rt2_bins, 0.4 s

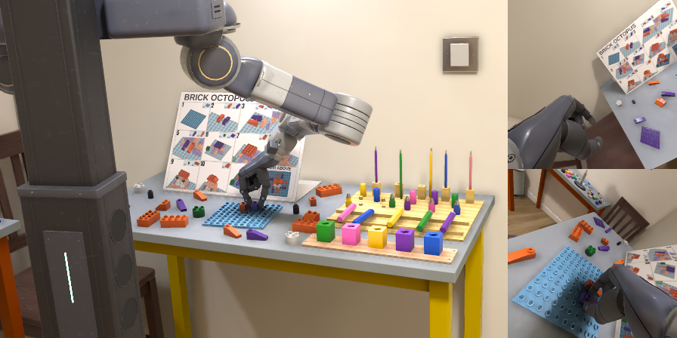R 437 -169 30, 0 0 -100, 7 100 0, 3, tips 16 34 124, 16 60 125, 6 45 63, -10 42 56, -22 42 51. L 403 319 312, 0 -1 -100, -99 17 0, 14, tips 15 -26 124, 15 -68 126, 6 -44 74, -10 -40 66, -21 -39 60. Base. Camera -1179 -675 600, 92 29 -27, 28 -96 -7

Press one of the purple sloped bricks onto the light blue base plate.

0 126 128 127 128 128 132 255 128 128 128 128 128 128 128 128 128 128 128 128 128 128 128 128 128 128 128 128 128 216 128 128 128 128 128 128 128 128 128 128 128 128 128 128 128 128 128 128
